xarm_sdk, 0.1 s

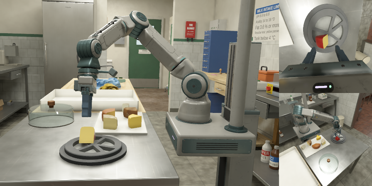R 500 278 117, 1 25 -97, -1 97 25, 60. Camera 356 1150 345, -4 -98 -17, -100 3 3
arm.set_servo_cartesian([500.2, 277.7, 117.3, 165.3, 0.4, -179.6])
arm.set_gripper_position(466)

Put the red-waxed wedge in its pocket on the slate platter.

arm.set_servo_cartesian([499.4, 277.4, 110.2, 164.8, 0.2, -179.6])
arm.set_gripper_position(443)
